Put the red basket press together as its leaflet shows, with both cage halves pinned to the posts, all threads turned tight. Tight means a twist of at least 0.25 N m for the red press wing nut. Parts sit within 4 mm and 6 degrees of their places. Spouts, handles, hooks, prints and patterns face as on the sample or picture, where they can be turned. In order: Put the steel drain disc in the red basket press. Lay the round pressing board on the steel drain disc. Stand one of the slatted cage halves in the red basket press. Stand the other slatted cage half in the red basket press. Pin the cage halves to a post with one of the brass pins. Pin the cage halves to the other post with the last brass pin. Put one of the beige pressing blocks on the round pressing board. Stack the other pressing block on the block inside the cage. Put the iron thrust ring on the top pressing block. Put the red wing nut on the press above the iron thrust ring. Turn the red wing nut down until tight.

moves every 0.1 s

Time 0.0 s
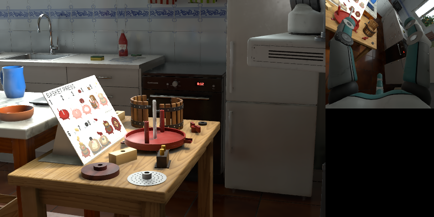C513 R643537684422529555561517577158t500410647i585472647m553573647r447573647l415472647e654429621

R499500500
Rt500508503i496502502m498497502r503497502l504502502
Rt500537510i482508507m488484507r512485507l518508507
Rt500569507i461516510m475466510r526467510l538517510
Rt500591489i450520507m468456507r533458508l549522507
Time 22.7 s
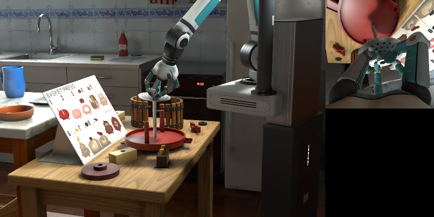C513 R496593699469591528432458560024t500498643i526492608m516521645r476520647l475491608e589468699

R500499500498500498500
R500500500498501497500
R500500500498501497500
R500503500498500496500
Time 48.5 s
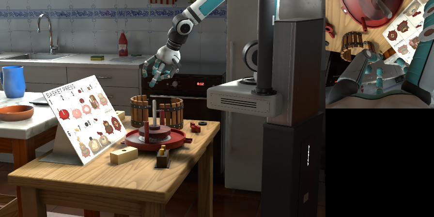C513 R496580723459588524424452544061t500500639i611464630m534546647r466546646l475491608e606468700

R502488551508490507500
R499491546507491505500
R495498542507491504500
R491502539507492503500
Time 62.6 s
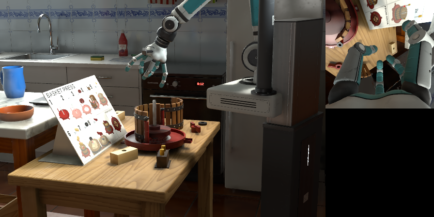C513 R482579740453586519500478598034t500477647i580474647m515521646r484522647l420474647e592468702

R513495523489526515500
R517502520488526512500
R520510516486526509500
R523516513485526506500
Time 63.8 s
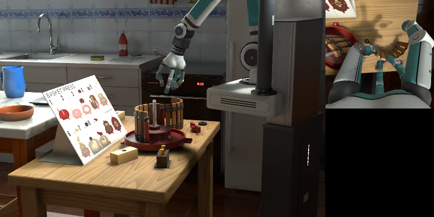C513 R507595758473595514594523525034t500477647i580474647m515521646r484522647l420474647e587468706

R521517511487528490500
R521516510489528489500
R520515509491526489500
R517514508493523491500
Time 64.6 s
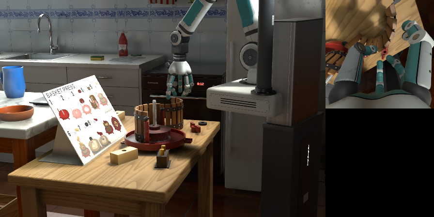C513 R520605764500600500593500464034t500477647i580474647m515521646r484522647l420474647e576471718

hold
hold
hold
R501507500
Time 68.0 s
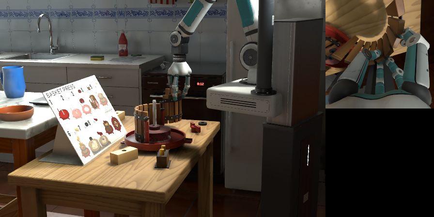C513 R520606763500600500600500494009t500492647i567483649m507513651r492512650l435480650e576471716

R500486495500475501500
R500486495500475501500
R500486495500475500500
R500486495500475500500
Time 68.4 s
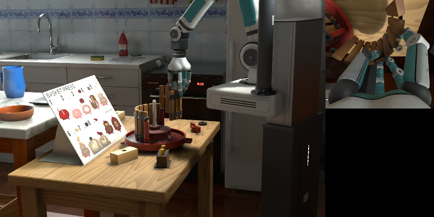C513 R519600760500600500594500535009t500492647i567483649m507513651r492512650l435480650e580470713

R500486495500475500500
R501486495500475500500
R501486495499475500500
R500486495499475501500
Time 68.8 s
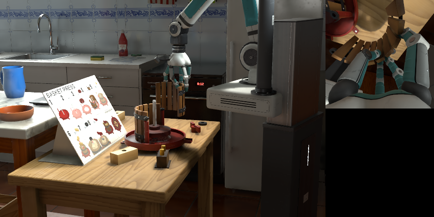C513 R519595758500600501577499564009t500492647i567483649m507513651r492512650l435480650e583469710

R500486495500475501500
R500486495500475500500
R500486495500475500500
R500486495500475500500
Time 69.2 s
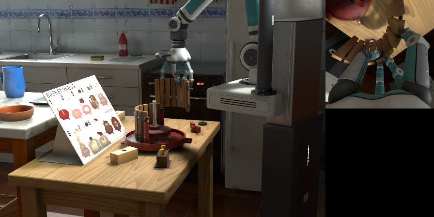C513 R518589756500600500544500590009t500492647i567483649m507513651r492512650l435480650e587468707

R501487495500475500500
R500486495499475500500
R500486495499475500500
R500486495500475500500
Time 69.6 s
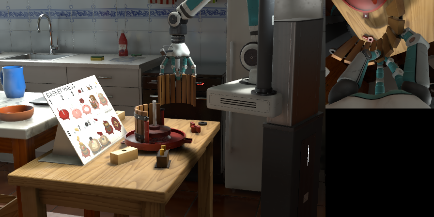C513 R518584753500600500508500600009t500492647i567483649m507513651r492512650l435480650e590468705

R500486495500475500500
R500486495499475500500
R500486496499475500500
R500486495500475500500
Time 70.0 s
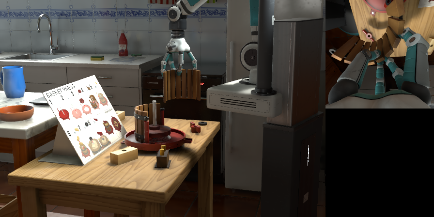C513 R517579751500600500476500597009t500492647i567483649m507513651r492512650l435480650e593468702

R500486495500475500500
R501486495499475500500
R500486496499475500500
R500487495500475500500
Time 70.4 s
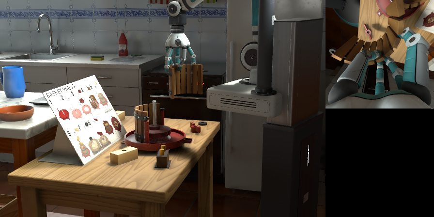C513 R517573749500600500438500579009t500492647i567483649m507513651r492512650l435480650e596468701

R500487495500475500500
R500489493499475500500
R499493491499475500500
R499496489500475500500
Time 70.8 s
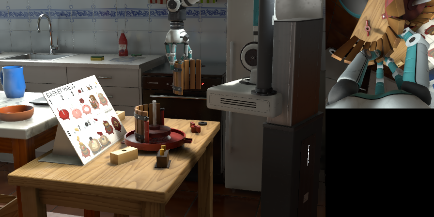C513 R516569746500600500416500554009t500492647i567483649m507513651r492512650l435480650e598468699

R499498487500475500500
R499499487500475500500
R498499487500475500500
R498498487499475500500
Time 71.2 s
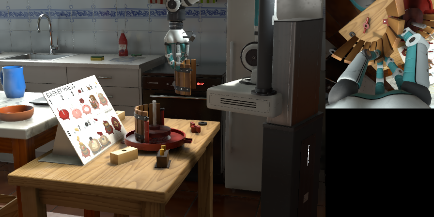C513 R515569740500600500401500515009t500492647i567483649m507513651r492512650l435480650e600468698

R498498487499475500500
R499499487500475500500
R499499487500475500500
R499499487500475500500
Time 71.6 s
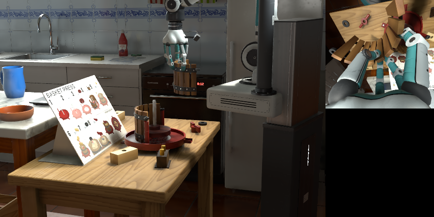C513 R514569734500600500403500478009t500492647i567483649m507513651r492512650l435480650e602468698

R498499488500475500500
R498498488500475500500
R499498487500475500500
R499499487500475500500
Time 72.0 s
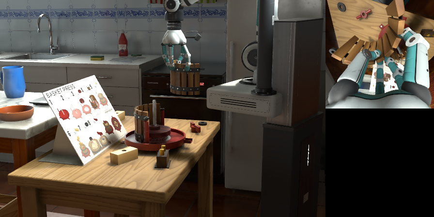C513 R513569729500600500415500447009t500492647i567483649m507513651r492512650l435480650e603468698

R498499487500475499500
R498498488500475499500
R498498488499475500500
R499499487499475500500
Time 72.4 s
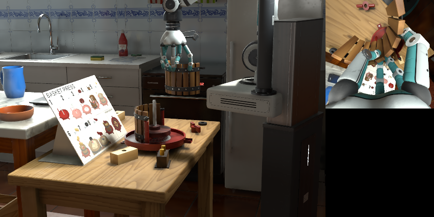C513 R512569724500600500440501420009t500492647i567483649m507513651r492512650l435480650e603468699

R499499487500475500500
R499499487500475500500
R499498487500475500500
R499498488500475500500
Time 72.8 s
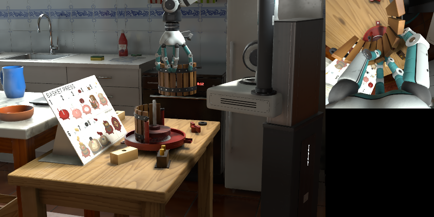C513 R511569717500600500478500402009t500492647i567483649m507513651r492512650l435480650e604468699

R498498488500475501500
R498497488500475501500
R499495488500475500500
R499494488500475500500
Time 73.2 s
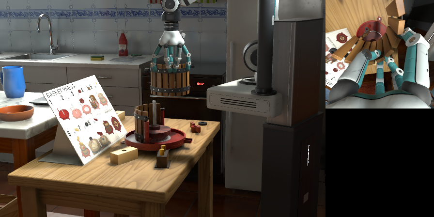C513 R510568712500600500516500401009t500492647i567483649m507513651r492512650l435480650e604468700

R498494488500475500500
R498493488500476500500
R498493489500476500500
R499493489500475500500
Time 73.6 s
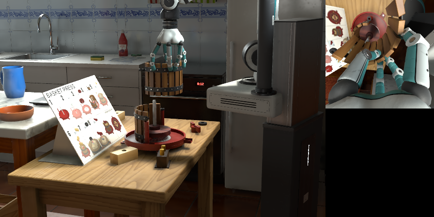C513 R509566706500600500550500414009t500492647i567483649m507513651r492512650l435480650e604468700

R499493488500475500500
R499493488500475500500
R498493489500475501500
R498494489499475501500
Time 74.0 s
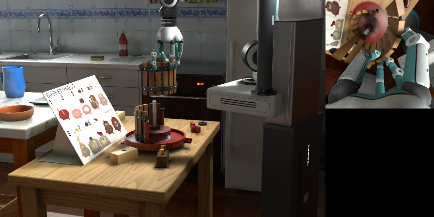C513 R508563701500600501579500438009t500492647i567483649m507513651r492512650l435480650e604468701

R500496488499475500500
R504507489500478500500
R507518491500482500500
R507515495500490500500
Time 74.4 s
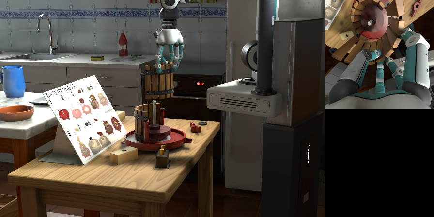C513 R509567696500600500594500467009t500492647i567483649m507513651r492512650l435480650e604468701

hold
R501499501500500501500
hold
R502502500
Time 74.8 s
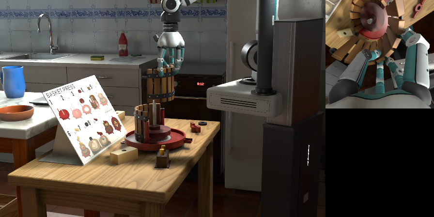C513 R509568696500600500595500470009t500492647i567483649m507513651r492512650l435480650e604468701

R509521499
R516542498
R519552498
R517550499
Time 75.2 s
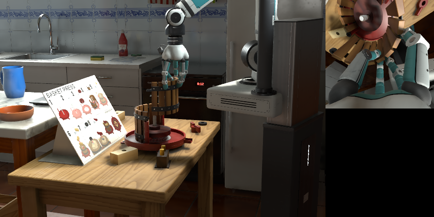C513 R514583695500600500595500469009t500492647i567483649m507513651r492512650l435480650e601468701

R513544500
R509537500
R505528500
R502519500
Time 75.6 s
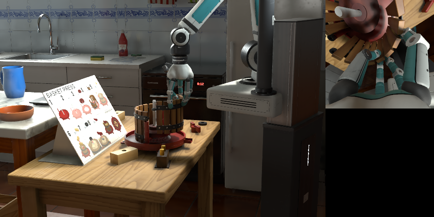C513 R518600695500600500595500469009t500492647i567483649m507513651r492512650l435480650e592468701

R501509500
hold
hold
hold
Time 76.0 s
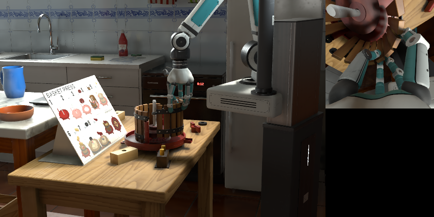C513 R518603694500600500595500469009t500492647i567483649m507513651r492512650l435480650e590468700

hold
R498504502500499500500
R496510502500498500500
R495513502500498500500
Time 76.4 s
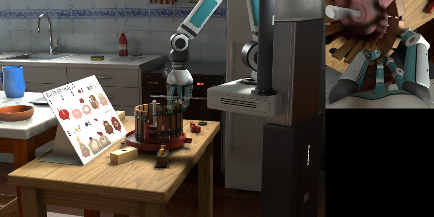C513 R518605695500600500595500470009t500492647i567483649m507513651r492512650l435480650e586468700

R495513502
R496510503500499501500
R497506503
R496502502
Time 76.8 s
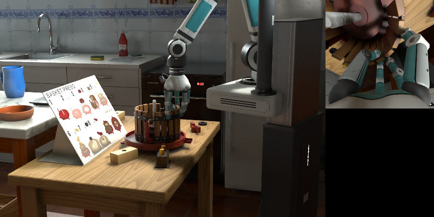C513 R515610696500600500596500472009t500492647i567483649m507513651r492512650l435480650e580469700

R495499502500500500500
R494499503t500507496
R493500503t500510493
R493500503t500513491
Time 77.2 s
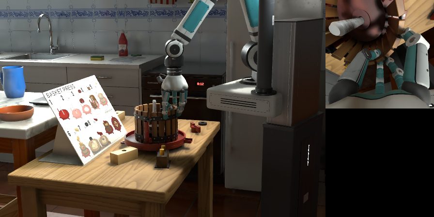C513 R513610696501600500596499472009t500491647i567483649m507512651r492512650l435480650e577469700

R493499503t500517487l520500500
Rt500520485
R499500501t500523483
hold
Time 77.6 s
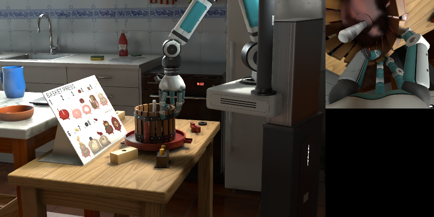C513 R510610697500600500596500472009t500492646i567483649m507512651r493512650l435480650e576470700

hold
hold
Rt500489499i509495499m505506501r495506501l489496499
Ri513492498m506506501l485494497
Rt500489499i515489496r494506501l482493495
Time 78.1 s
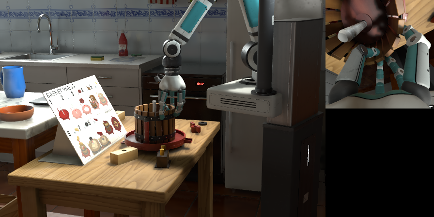C513 R510610697500600500596500472021t500484645i576478649m511516652r489516651l425476649e576470700

Rt500487500i513492496m505506500r495506500l485495495
Rt500494501i505498498m505506500r495506500l494498499
R501500501t500498502i499501500m505506500r495507500l501500501
Rm505506500r497504499l504501501
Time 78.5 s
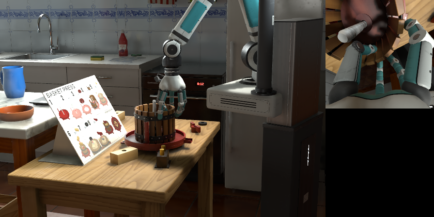C513 R510611697500600500596500472037t500476646i582474646m516523652r484523651l417473646e576470700

Rt500502501i497501501m503504499r498502498
R501499500m501502498r500500497l502501500
Rm500500498r501498497
Rm499498497
Rm498497497
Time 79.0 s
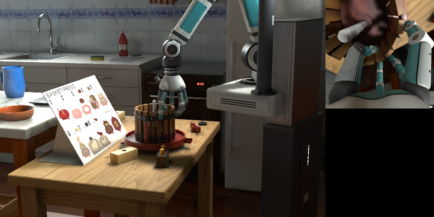C513 R510610697500600500596500472037t500478647i580474647m517524649r484522647l420474647e576470700

R501498500t500497500i524492489m497496497r501499500l475492489
R501490500i528490486r501499500l471490486
R499480500500500501500i528490484l472491483
R495468498499499505500i515495489
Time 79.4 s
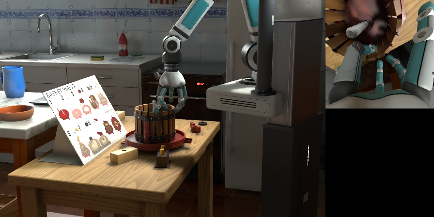C513 R509605697499600500596501472035t500475647i609464633m515521646r485521647l392465633e579469700

R489461495499498511500i507498494l493498494
R479465491499496520500l497499498
R470474486498495527500i503499497
R466483477497494529500
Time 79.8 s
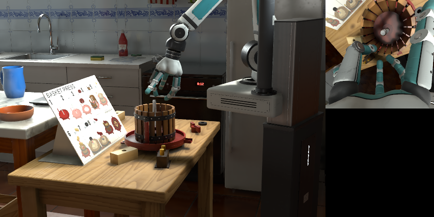C513 R498592691468595496593530478034t500475647i610464632m515520646r485520647l387463629e596468701

R467489469498492527500
R474494457497491518500
R483497448497491507500
R496502444500491494500
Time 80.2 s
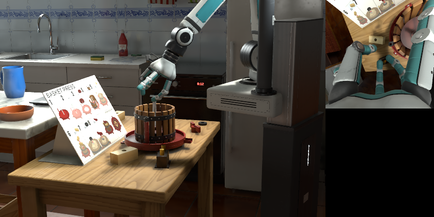C513 R488589675450586489587548486034t500475647i611464631m515520646r485520647l387463629e594468701

R508507446504491483500
R518512455507492476500
R524518465509494473500
R523532474508495474500
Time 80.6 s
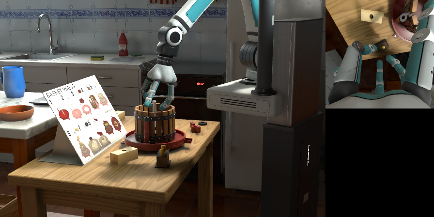C513 R497596654484599496599516501034t500475647i611464631m515520646r485520647l387463629e580469694

R518545480506496479500
R511551489503497487500
R506547497501499495500
R503535501500500499500
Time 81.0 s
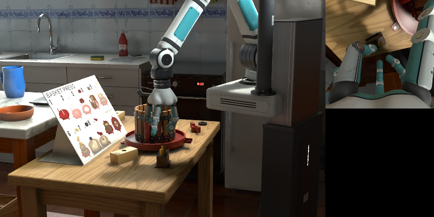C513 R501616650500600500600500504034t500475647i611464631m515520646r485520647l387463629e562476683

R502523501
R501511500
R501503500
hold
hold
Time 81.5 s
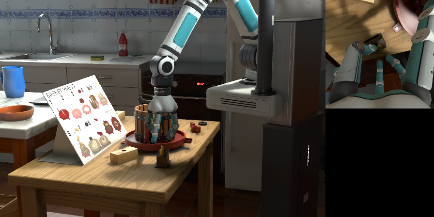C513 R501621650500600500600500504034t500475647i611464631m515520646r485520647l387463629e558479681

hold
R501506501
R501514501
R500518501
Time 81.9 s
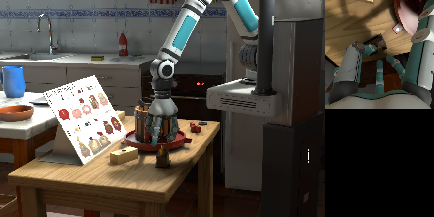C513 R501625650500600500600500504034t500475647i611464631m515520646r485520647l387463629e556480680

R500518501
R501515501
R501510501
R501504500
